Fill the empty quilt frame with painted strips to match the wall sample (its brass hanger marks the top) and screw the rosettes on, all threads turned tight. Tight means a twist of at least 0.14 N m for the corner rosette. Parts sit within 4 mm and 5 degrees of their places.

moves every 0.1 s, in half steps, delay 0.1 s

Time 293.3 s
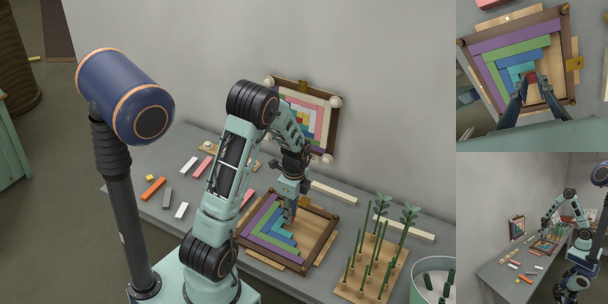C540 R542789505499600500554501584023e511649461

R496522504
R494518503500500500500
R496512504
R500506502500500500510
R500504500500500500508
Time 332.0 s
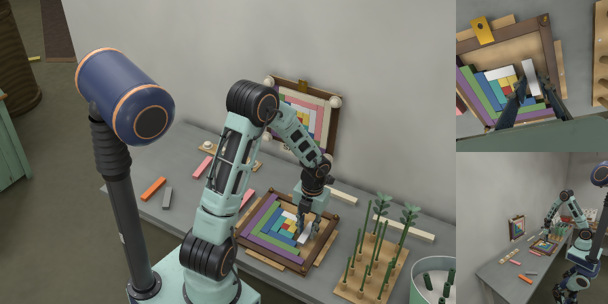C540 R555793495498600501584502446031e513652465

R502488500514500521500
R494494503511500515500
R483500510505500509500
R477500514
R479500514
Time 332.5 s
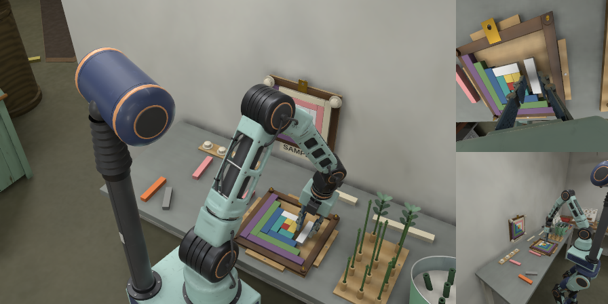C540 R553791496484598510582519447031e518652461

R485500509
R494500499
R502496496
R504484496
R504476498
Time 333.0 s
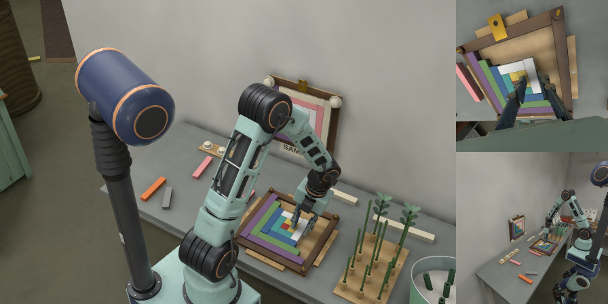C540 R551790497484598510582519447031e517651460

R502482500
hold
hold
hold
R496482504500500500504
